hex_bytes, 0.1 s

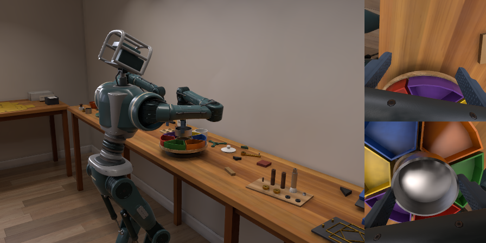R 8 519 1849, 1 100 0, -8 0 -100, 97. L -137 541 1999, 0 100 0, 81 0 58, 104. Base. Camera 1530, 0 25 97, 100 0 0

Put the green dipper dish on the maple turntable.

7FB7C48358008008003498008008008008008000F1800800800
